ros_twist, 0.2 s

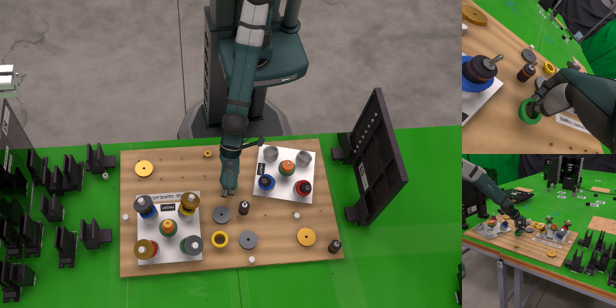R 549 -193 42, 1 0 -100, 92 -39 1, 3, tips 15 37 124, 22 55 125, 4 54 126. Base. Camera 1157 -405 1448, -46 15 -88, 22 97 6

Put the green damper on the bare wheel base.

twist: {linear: {x: 0.000, y: 0.000, z: 0.027}, angular: {x: 0.00, y: 0.00, z: 0.00}}
gripper: {position: 0.001}
thumb: {thumb_x: 0.000, thumb_y: 0.000, thumb_z: 0.000}
index: {index_x: 0.000, index_y: 0.000, index_z: 0.000}
middle: {middle_x: 0.000, middle_y: 0.000, middle_z: 0.000}
cmd_vel: {linear: {x: 0.000, y: 0.000}, angular: {z: 0.00}}
